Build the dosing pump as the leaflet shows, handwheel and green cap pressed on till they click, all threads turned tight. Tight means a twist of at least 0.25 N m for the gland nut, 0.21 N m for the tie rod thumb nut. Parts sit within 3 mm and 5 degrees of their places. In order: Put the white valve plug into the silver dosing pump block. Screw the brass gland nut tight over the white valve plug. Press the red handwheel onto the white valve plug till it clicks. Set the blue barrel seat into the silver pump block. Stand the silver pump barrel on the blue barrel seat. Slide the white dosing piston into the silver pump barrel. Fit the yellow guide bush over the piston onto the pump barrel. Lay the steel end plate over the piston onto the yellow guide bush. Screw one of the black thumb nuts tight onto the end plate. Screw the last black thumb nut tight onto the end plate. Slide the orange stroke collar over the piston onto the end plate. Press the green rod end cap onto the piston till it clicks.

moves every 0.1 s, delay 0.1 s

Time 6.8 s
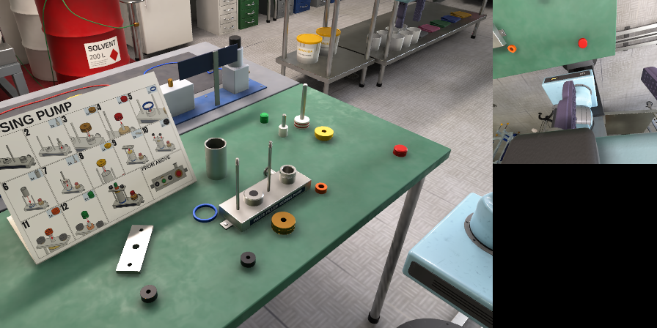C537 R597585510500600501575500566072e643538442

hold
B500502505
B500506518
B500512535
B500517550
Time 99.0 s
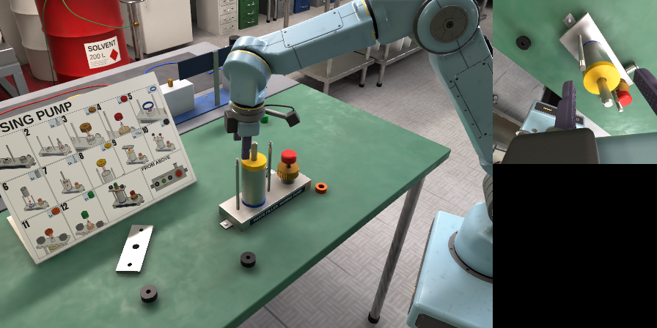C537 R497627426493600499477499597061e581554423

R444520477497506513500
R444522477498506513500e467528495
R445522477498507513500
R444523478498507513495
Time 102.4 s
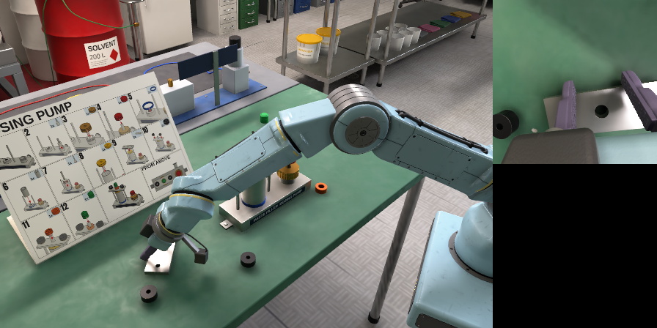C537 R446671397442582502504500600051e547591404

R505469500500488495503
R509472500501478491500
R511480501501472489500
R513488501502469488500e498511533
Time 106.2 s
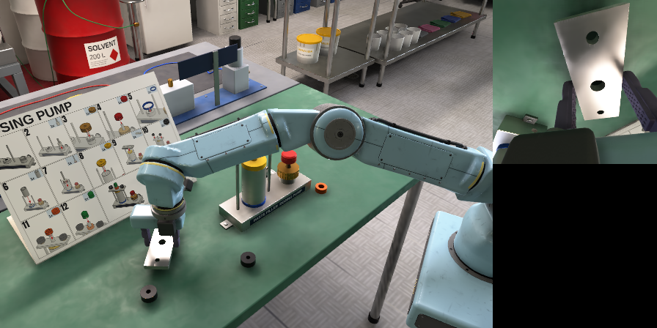C537 R462666403499600500400499504050e542603415

R502434501500501500500
R506437503500503500500
R514446508500507500500
R522458513500511500500
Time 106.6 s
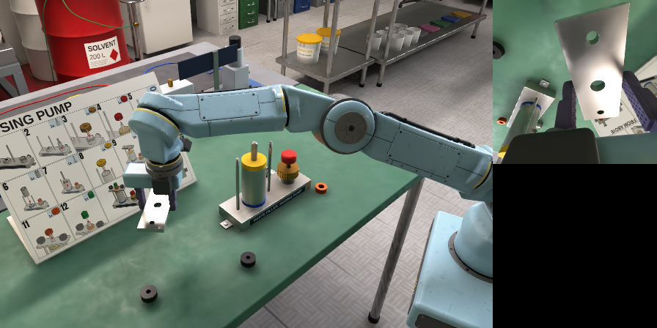C537 R463639404499600500400499506050e545596411

R528467518500513500500
R533476519500515500500e535453527
R535484520500516500500e536457525
R539487523500518501500
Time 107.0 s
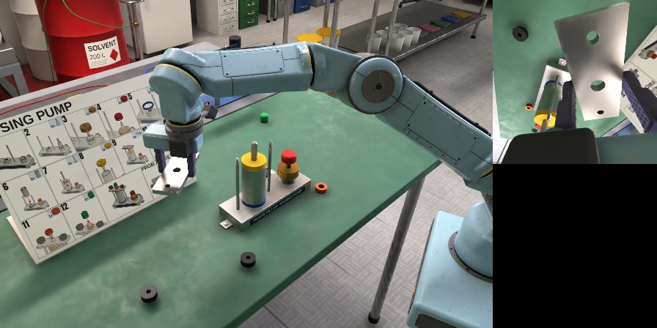C537 R475625411500600500403500525050e556578419

R545490527500522501500
R549492530500524500500
R549494531500524500500
R544496527500522500500
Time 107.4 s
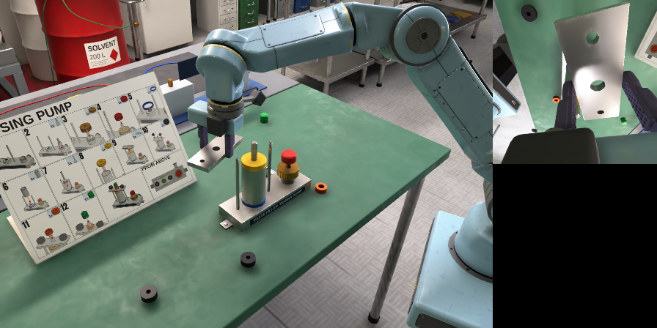C537 R493622423499600500416499554050e575560427

R535501522501517500500
R522504515501511500500
R509501506
hold
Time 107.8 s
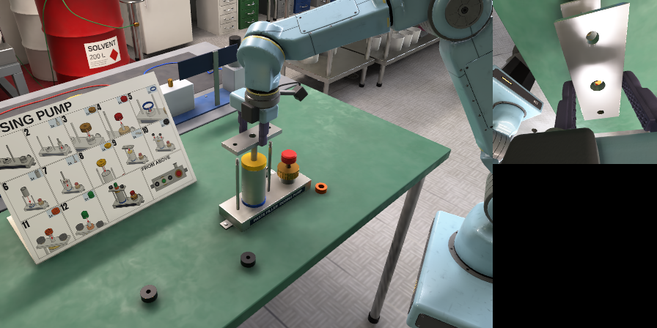C537 R509622432499600500433499575050e588551429

hold
hold
R500504500
R500510500
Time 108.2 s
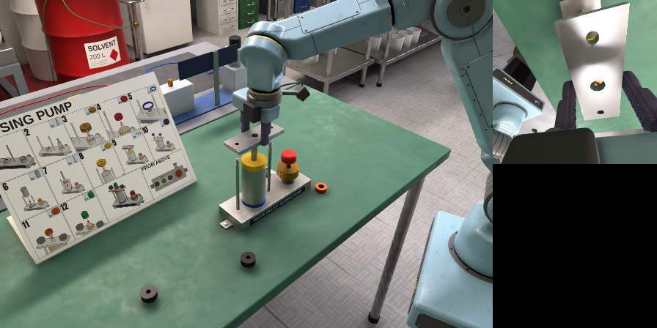C537 R509622433499600500434499575050e589551429

R500514501
R500515501
R500516500
R500517500
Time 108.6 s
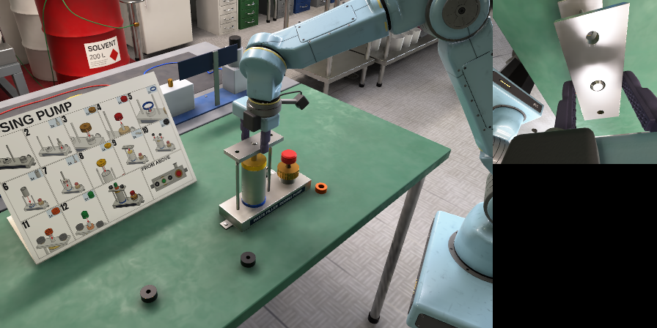C537 R509628433499600500434499575050e587552430

R500516500
R500514500
R500508500
hold
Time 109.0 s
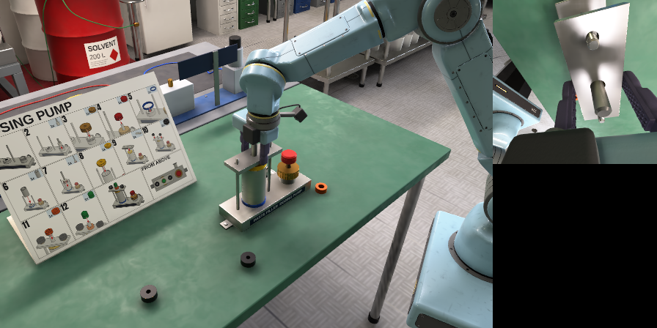C537 R509636433499600500434499575050e585553431

hold
R502502499500500500510
R503501498500500500509
R502500498
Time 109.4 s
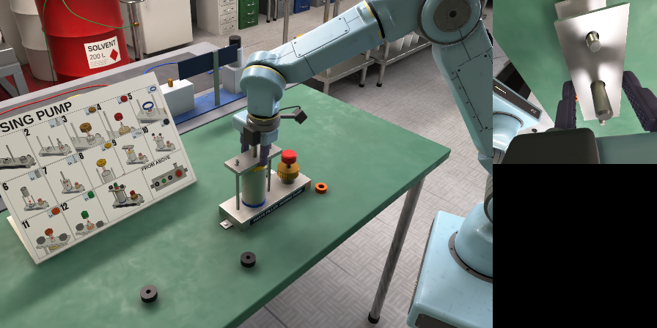C537 R509636433499600500434499575051e585553431

hold
hold
hold
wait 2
R500484500
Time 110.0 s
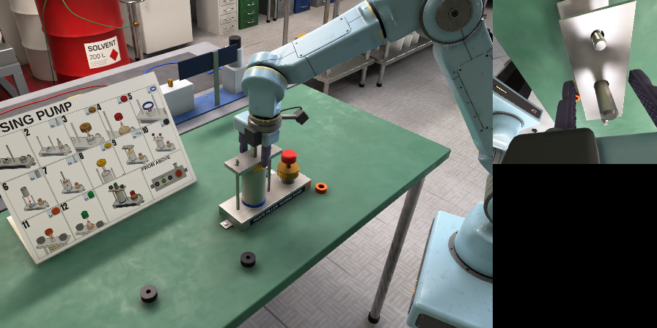C537 R510636432499600500434499575059e585553430

R500469497500499500497
R499463484500496500500
R496468468500491499493
R495486453500486499500
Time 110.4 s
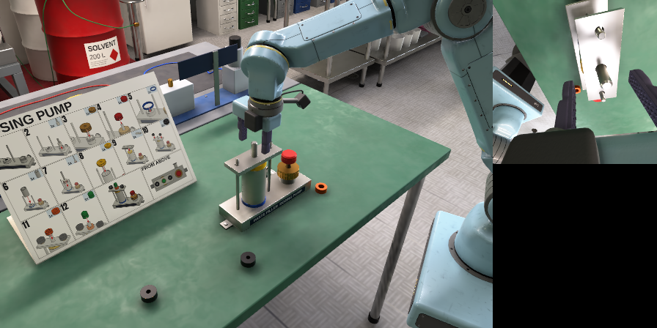C537 R509623428499600500430499572059e588551428

R495505445500483499490
R494520445500484499500
R494528451500486500496
R496535461500488500500
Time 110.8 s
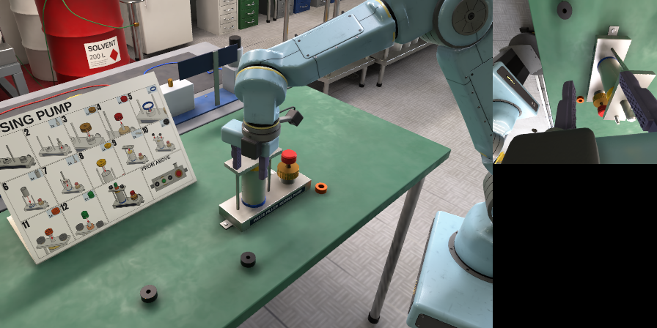C537 R507627405500600501416500554047e585551421

R497540470499491500500
R498543481499494500500
R499543490500497500500
R500543495
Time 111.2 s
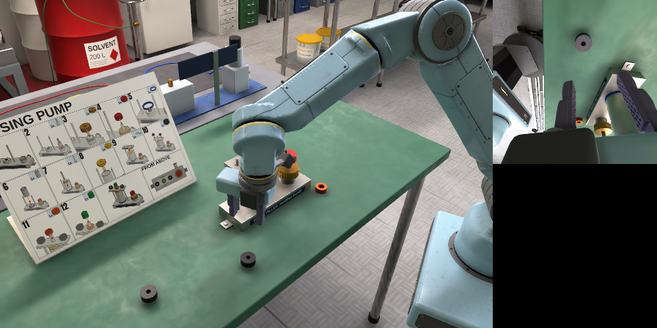C537 R506644393501600500409500542046e576557418

R500541499
R500538500e484515505
R500532500
R501519500
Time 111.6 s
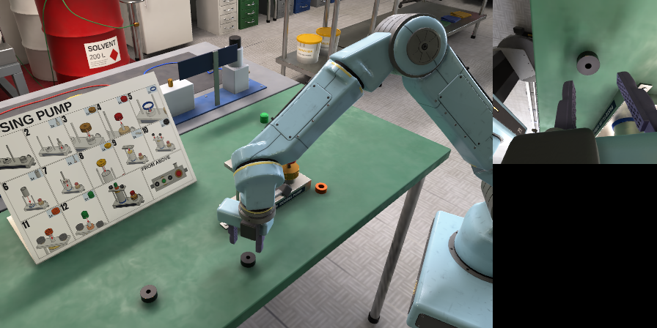C537 R506662392501600500409500542046e568564418

R501506500
hold
hold
R500506500500499501500
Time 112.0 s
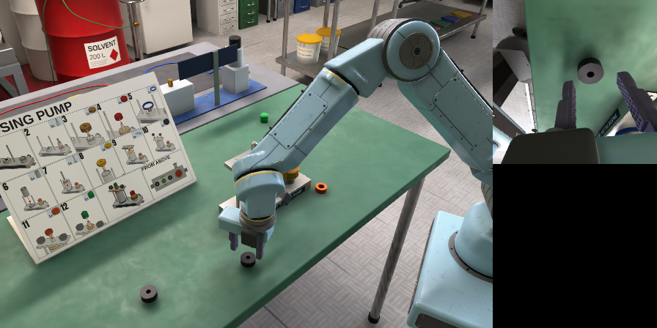C537 R506665392500600500409500542046e566566419

R501513500500499501497
R500516501
R500515501500500501493
R499509500
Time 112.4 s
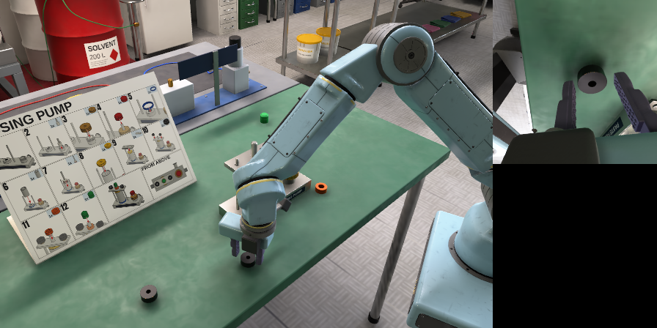C537 R506671393499600500409499542041e564567419

R498503500
hold
R499500501
R500500500500500500484
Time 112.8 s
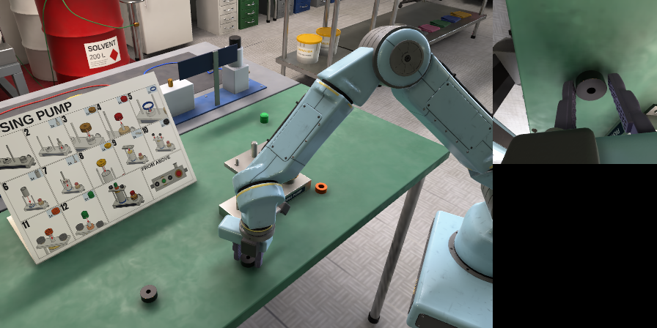C537 R506672393499600500409499542037e563569419

R500500500
hold
hold
hold
